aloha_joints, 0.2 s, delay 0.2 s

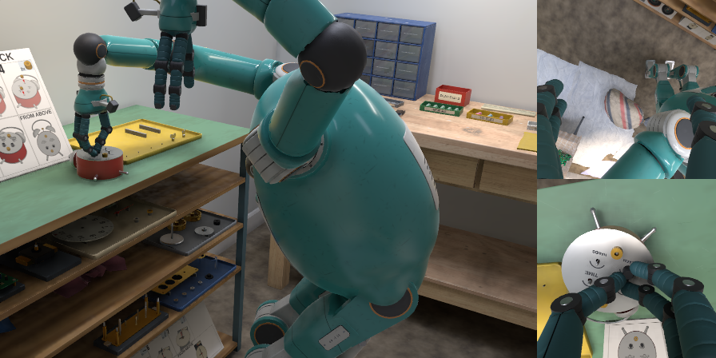R joints 121 44 -67 85 95 -100 6, 550 -44 71, 0 0 -100, 46 89 0, 0, tips 0 -9 145, 12 12 147, -12 1 144. L joints 78 144 -8 108 -32 115 -63, 248 362 328, 0 0 -100, 0 -100 0, 126, tips 0 75 145, 12 -74 147, -12 -74 147. Torso joints 333. Base. Camera 14 1334 559, 8 -93 -36, -99 -11 6
[1.367, 2.515, -0.144, 1.887, -0.554, 2.003, -1.098, 1.00, 0.000, 0.075, 0.145, 0.012, -0.074, 0.147, -0.012, -0.074, 0.147, 2.109, 0.776, -1.167, 1.479, 1.654, -1.743, 0.097, 0.00, 0.000, -0.009, 0.145, 0.012, 0.012, 0.147, -0.012, 0.001, 0.144, 0.333, 0.000, 0.000, 0.000]

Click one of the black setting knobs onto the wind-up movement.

[1.368, 2.515, -0.145, 1.888, -0.554, 2.003, -1.098, 1.00, 0.000, 0.075, 0.145, 0.012, -0.074, 0.147, -0.012, -0.074, 0.147, 2.119, 0.773, -1.162, 1.474, 1.659, -1.753, 0.098, 0.00, 0.000, 0.003, 0.140, 0.012, -0.001, 0.142, -0.012, -0.001, 0.143, 0.333, 0.000, 0.000, 0.000]
